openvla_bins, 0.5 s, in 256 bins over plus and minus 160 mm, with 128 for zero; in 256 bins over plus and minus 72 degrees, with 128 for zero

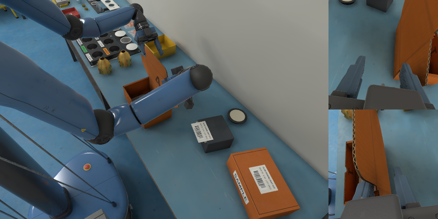R 21 -110 833, -37 -8 92, 87 -38 32, 36. L -46 -259 1010, 40 91 -3, -87 38 -31, 60. Base. Camera 1578, 0 -64 -77

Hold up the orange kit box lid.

126 128 134 128 128 128 0 128 128 128 128 128 128 163 128 128 128
